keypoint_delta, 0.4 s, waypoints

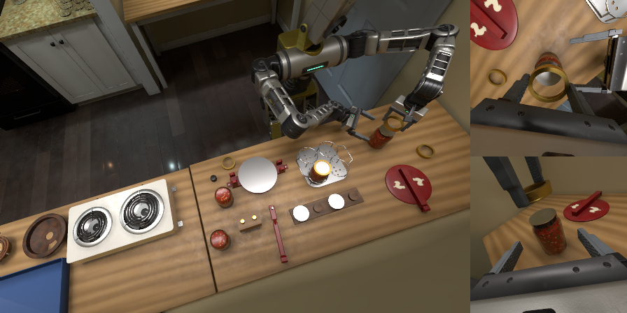R 549 927 576, 88 29 -39, -43 9 -90, 110. L 615 852 550, 0 100 0, -70 0 72, 73. Base. Camera 1030, -8 89 44, 100 9 0

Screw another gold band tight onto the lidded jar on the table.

R567543472504493506507471493 L499501499509501491493501512
